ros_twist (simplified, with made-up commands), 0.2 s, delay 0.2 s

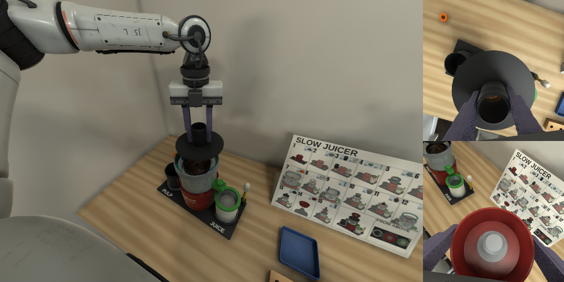R 296 -275 409, 44 36 -82, 64 -77 0, 123. L 451 236 311, -1 0 -100, 45 -89 0, 46. Base. Camera 147 39 585, 70 35 -62, 45 -89 0

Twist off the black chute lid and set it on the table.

right_twist: {linear: {x: 0.000, y: 0.000, z: 0.000}, angular: {x: 0.00, y: 0.00, z: 0.00}}
right_gripper: {position: 0.113}
left_twist: {linear: {x: 0.107, y: 0.034, z: 0.008}, angular: {x: 0.02, y: -0.02, z: -0.71}}
left_gripper: {position: 0.035}
cmd_vel: {linear: {x: 0.000, y: 0.000}, angular: {z: 0.00}}
